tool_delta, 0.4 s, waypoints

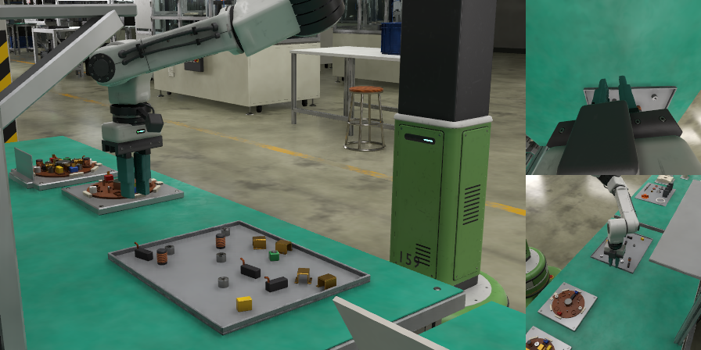R -231 319 1146, -1 100 0, 68 1 73, 22. Base. Camera 411, 0 25 97, 100 1 0

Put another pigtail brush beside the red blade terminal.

R422450513499500493500 B500500500
